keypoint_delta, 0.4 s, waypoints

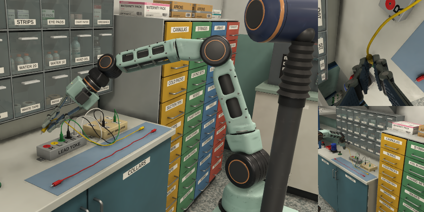R -343 387 1002, -68 71 -19, 68 71 21, 11. Base. Camera 1431, 2 29 96, 100 -6 0

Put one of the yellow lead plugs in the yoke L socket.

R493473523512521560495496572
